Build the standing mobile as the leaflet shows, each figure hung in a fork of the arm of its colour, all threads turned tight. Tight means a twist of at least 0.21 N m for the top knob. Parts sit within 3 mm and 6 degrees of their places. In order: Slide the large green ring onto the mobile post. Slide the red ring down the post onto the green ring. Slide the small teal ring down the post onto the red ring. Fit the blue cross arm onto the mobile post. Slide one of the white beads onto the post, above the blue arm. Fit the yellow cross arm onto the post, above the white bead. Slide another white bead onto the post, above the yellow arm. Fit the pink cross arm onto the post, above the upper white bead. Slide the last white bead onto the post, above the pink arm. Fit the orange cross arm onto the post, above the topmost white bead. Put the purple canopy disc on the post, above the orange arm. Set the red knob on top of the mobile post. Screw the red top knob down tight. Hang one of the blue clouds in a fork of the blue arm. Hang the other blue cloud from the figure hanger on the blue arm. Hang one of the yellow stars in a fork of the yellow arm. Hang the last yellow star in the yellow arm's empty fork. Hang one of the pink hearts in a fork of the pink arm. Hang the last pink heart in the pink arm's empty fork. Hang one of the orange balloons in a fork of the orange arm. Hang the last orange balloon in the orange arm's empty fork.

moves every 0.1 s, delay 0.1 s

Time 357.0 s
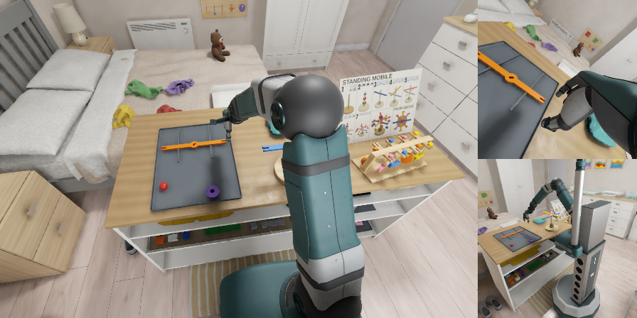C550 R487654412489599500482498598037t515511625i515583626m507544574e526552314 E495550

R449527516500491498500
R450526516501491499500
R450526516501492499500
R452525516501493499500
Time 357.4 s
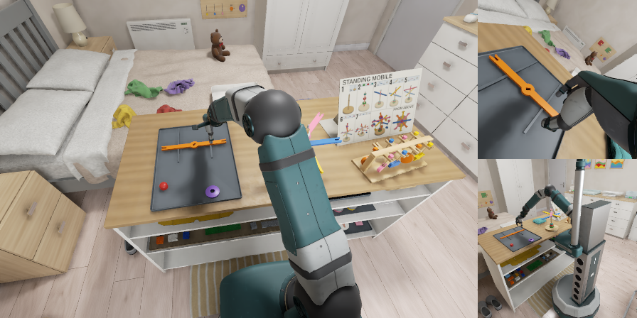C550 R467664419492600499469499595037t515511625i515583626m507544574e516564324 E495550

R455524515501493500500
R465519512501495500500
R475513508501497500500
R487506504
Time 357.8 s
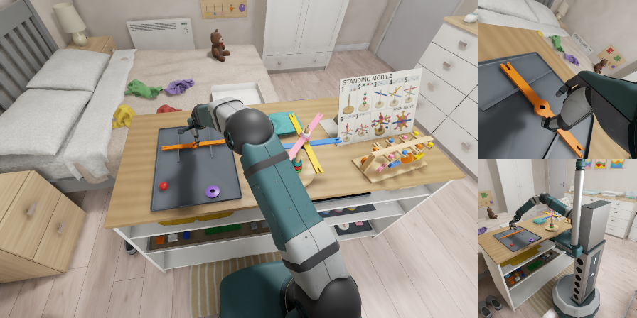C550 R451673424493600498461499592037t515511625i515583626m507544574e507578331 E495550

R495502501
hold
R500500500500500500500
hold
hold
